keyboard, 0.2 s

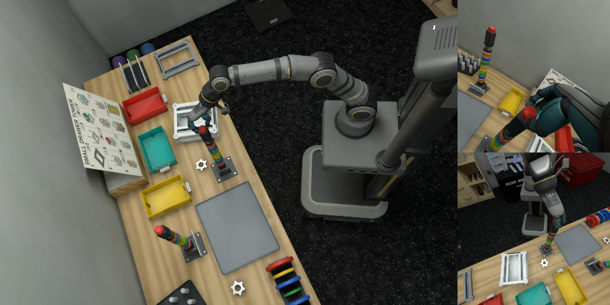R -264 1089 540, 4 98 -20, -97 0 -23, 16, tips 9 26 103, 23 54 105, 4 55 104. Base. Camera 2268, -15 92 37, 99 16 0

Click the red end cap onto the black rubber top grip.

> f3 x15
